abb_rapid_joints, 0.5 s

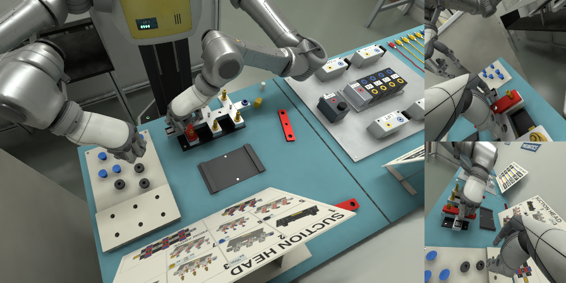R joints 66 61 -44 115 96 -70 -4, 607 -146 153, 0 0 -100, 34 94 0, 18, tips 15 27 134, 17 75 135, 7 47 80, -11 44 71. L joints 55 40 -45 130 72 -78 11, 502 5 68, 1 0 -100, -20 98 0, 14, tips 16 -29 122, 18 -71 123, 7 -48 68, -11 -46 60. Torso joints 629. Base. Camera 911 -21 642, -50 13 -86, 25 97 0
T_ROB_R: MoveAbsJ [66.4,61.2,-44.2,115.1,95.7,-70.3,-3.8], vmax, fine, tool0;
T_ROB_R: g_MoveTo 18.2;
T_ROB_R: Set_thumb [14.7,26.6,133.8];
T_ROB_R: Set_index [16.6,75.3,135.1];
T_ROB_R: Set_middle [6.7,46.6,79.7];
T_ROB_R: Set_ring [-10.6,43.8,71.2];
T_ROB_L: MoveAbsJ [54.9,39.9,-44.6,130.3,72.1,-78.4,10.8], vmax, fine, tool0;
T_ROB_L: g_MoveTo 14.0;
T_ROB_L: Set_thumb [16.2,-29.4,122.3];
T_ROB_L: Set_index [18.2,-70.8,123.3];
T_ROB_L: Set_middle [6.8,-48.3,67.7];
T_ROB_L: Set_ring [-10.8,-46.2,60.5];
Set_torso [629.1];
Set_base [0.0,0.0,0.0];

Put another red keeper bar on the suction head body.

T_ROB_R: MoveAbsJ [66.5,61.2,-44.3,115.1,95.7,-70.3,-3.8], vmax, fine, tool0;
T_ROB_R: g_MoveTo 18.4;
T_ROB_R: Set_thumb [14.3,26.8,133.8];
T_ROB_R: Set_index [16.5,74.8,135.0];
T_ROB_R: Set_middle [6.6,46.8,80.0];
T_ROB_R: Set_ring [-10.6,43.1,70.5];
T_ROB_L: MoveAbsJ [58.7,43.7,-39.1,128.9,81.9,-80.0,7.4], vmax, fine, tool0;
T_ROB_L: g_MoveTo 29.1;
T_ROB_L: Set_thumb [14.7,-19.7,122.3];
T_ROB_L: Set_index [16.7,-81.6,123.3];
T_ROB_L: Set_middle [6.9,-47.0,78.5];
T_ROB_L: Set_ring [-10.7,-43.6,70.5];
